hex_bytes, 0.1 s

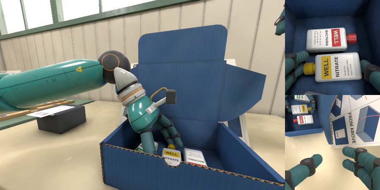R 272 -88 183, -19 92 34, 39 -25 89, 32, tips 0 -25 145, 12 24 147, -12 24 147. L 65 172 191, 55 82 -17, -38 6 -92, 83, tips 0 52 145, 12 -46 147, -12 -51 146. Base. Camera 997, 0 17 98, 100 0 0

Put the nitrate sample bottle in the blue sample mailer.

800800800800800800BE78008008008008008008008008008008008007F47E77FC52580080D8008007EB8008007F07FF800800800
